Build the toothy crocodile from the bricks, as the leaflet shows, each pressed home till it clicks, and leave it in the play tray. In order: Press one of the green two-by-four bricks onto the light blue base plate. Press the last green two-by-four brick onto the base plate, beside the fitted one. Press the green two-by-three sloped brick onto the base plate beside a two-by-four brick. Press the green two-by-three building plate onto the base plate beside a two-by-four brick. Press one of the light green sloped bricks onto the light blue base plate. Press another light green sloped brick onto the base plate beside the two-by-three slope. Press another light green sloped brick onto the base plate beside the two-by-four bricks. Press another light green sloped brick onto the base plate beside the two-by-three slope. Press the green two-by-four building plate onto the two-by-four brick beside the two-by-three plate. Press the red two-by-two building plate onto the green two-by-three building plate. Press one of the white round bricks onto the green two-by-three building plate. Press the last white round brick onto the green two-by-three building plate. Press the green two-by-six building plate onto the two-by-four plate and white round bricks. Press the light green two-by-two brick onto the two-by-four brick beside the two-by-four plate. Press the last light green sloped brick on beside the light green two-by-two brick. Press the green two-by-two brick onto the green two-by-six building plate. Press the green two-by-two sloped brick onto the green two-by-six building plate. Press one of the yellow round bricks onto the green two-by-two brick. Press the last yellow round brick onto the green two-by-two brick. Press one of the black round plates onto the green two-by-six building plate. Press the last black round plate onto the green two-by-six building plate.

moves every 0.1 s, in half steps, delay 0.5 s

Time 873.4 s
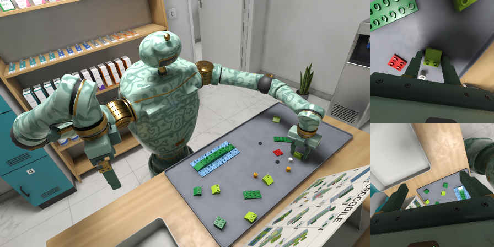C539 R441596336500600500464500593110e381577357 L601679401500600500570500428042e583627472

L499478502
L494458501500504500500
L468450501500522500500
L440458501500542500500
L415468502500556500500
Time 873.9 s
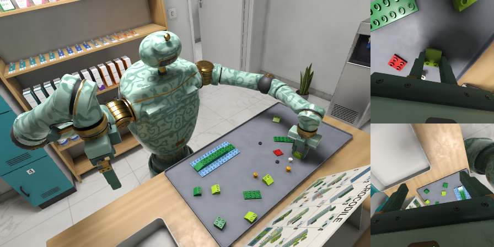C539 R441596336500600500464500593110e381577357 L601679401500600500570500428031e583627472

L401478503501562503500
L394484503501564503500
L391490503501566503500
L391492503500566500500
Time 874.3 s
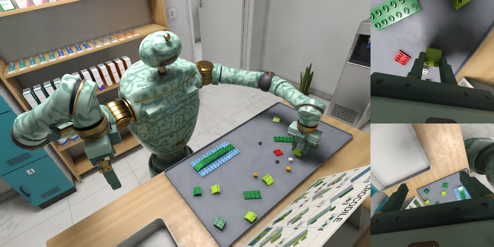C539 R441596336500600500464500593110e381577357 L599672401500600500565500424031e584623473

L391494503500566500500
L389496502501566503500
L392498502501566503500
L392500502501566503500
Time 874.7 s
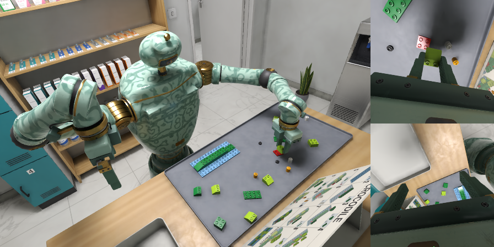C539 R441596336500600500464500593110e381577357 L579667402500600500527500404031e585621474

L392500502499564502500
L392504502500564500500
L395506504500562500500
L412510503501554503500
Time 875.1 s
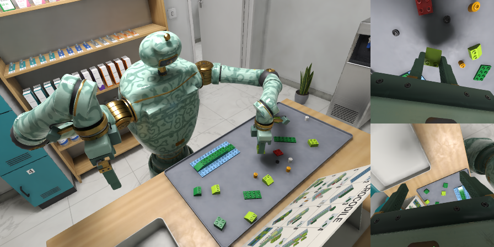C539 R441596336500600500464500593110e381577357 L557666402501600500479500402031e584620470

L435514501501542503500
L464516501499522502500
L487516501
L499522502500500500500
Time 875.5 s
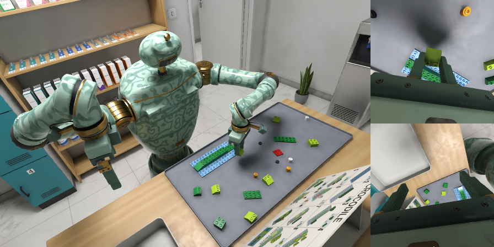C539 R441596336500600500464500593110e381577357 L534666403501600500437500423031e579619459

L502526501
L500518500
hold
hold
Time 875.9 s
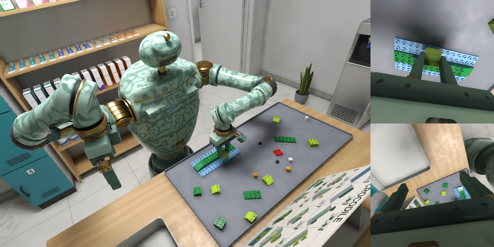C539 R441596336500600500464500593110e381577357 L520669403500600500416500445031e575620451

L501500503
hold
hold
L500498500
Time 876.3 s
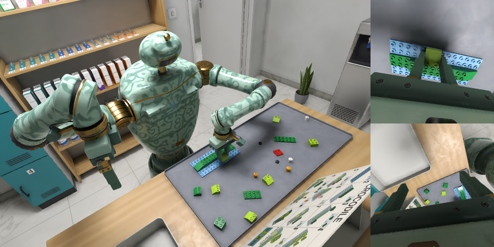C539 R441596336500600500464500593110e381577357 L520674403500600500416500445031e574623451

hold
L499500502
L496504507
L492510509
L493510507
L498506503
L499504502
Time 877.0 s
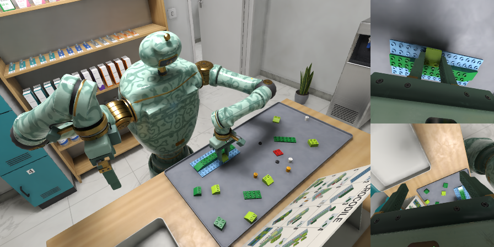C539 R441596336500600500464500593110e381577357 L520674403500600500416500445031e575623451

L499506502
L499510502
L500516500
L500520500
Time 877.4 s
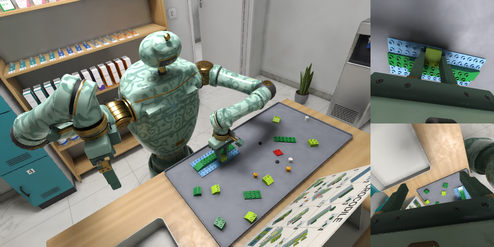C539 R441596336500600500464500593110e381577357 L519676404500600500416500445031e574624452

L500520500
L500522500
L500520500
L500510500
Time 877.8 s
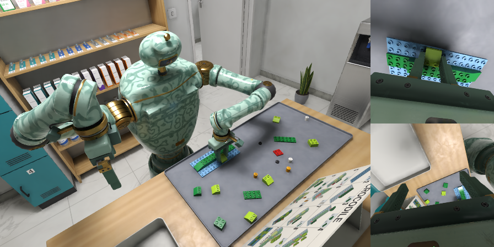C539 R441596336500600500464500593110e381577357 L519677405500600500416500445031e574624452

L500500500
L500498500
hold
L499496502
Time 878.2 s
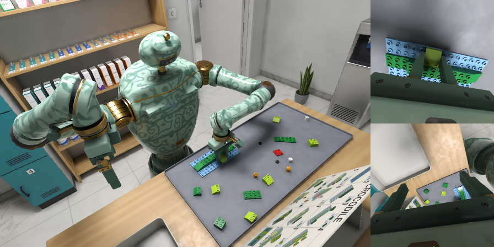C539 R441596336500600500464500593110e381577357 L519678405500600500416500445031e574625452

hold
hold
L500498500500500500510
L500500500500500500507
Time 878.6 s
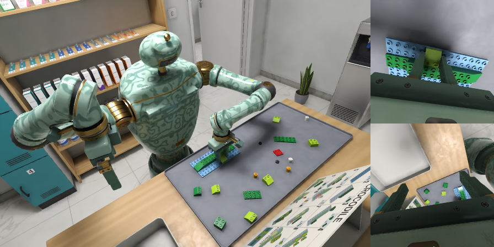C539 R441596336500600500464500593110e381577357 L519677404500600500416500445031e574625452

hold
hold
L499498502
L499482502
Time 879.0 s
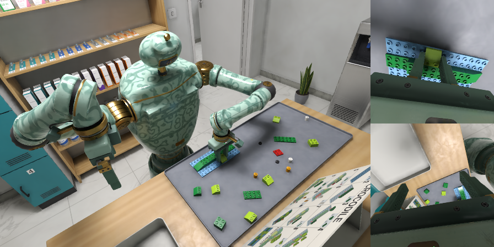C539 R441596336500600500464500593110e381577357 L518677405500600500416500445031e574625452

L503462499
L521460485
L544472469500502500500
L562484452
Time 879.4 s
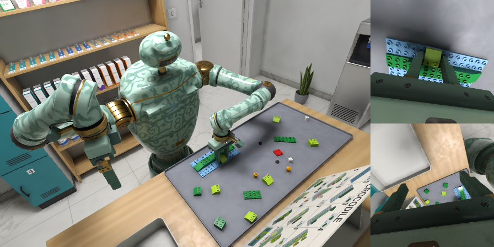C539 R441596336500600500464500593110e381577357 L519677404500600500416500445038e574625452

L572490444
L576494442500502500500
L578498441498502499505
L578502441498502499500
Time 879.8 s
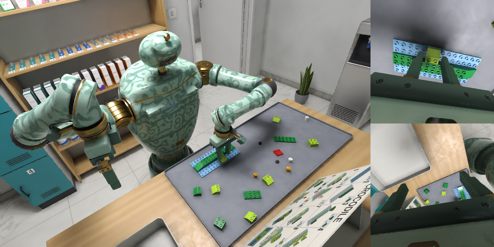C539 R441596336500600500464500593110e381577357 L522671402500600500416500445038e575621452

L580502439498502499500
L576504442
L571508446498502499500
L553512458
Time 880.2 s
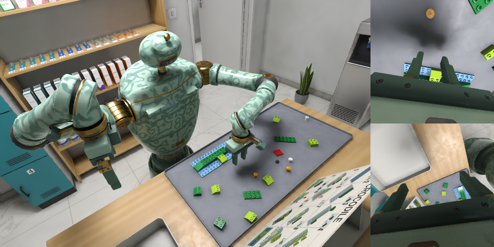C539 R441596336500600500464500593110e381577357 L537669391500600501415500447038e576617452

L535512472
L519510486
hold
hold
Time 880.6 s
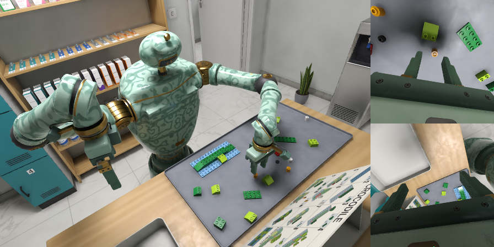C539 R441596336500600500464500593110e381577357 L553670378500600500415500448043e574615449

hold
L499506502
L499514502
L499526502
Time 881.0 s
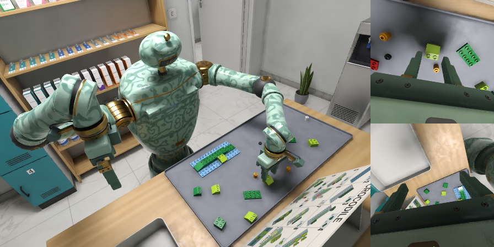C539 R441596336500600500464500593110e381577357 L560672373500600500415500448043e571615445

L499534502
L499526502
L499512502
hold
